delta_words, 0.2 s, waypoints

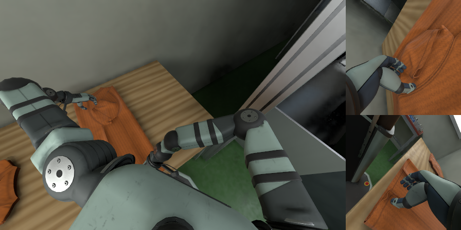R -109 639 52, 0 100 0, -84 0 -54, 45, tips 13 11 105, 18 68 105, 3 68 105, -11 68 102. L -486 628 423, -5 100 6, -77 0 -64, 44, tips 13 -11 104, 18 -68 105, 3 -67 105, -11 -67 103. Base. Head 25 60. Camera 676, 0 87 50, 100 0 0

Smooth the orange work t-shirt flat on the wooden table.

R up 13 tipaway 0 open 1t500500500i500501500m500500500r500500500 L right 2 up 16 near 3 tipaway 0 open 1t499501500i500500500m500500500r500500500 B500500500
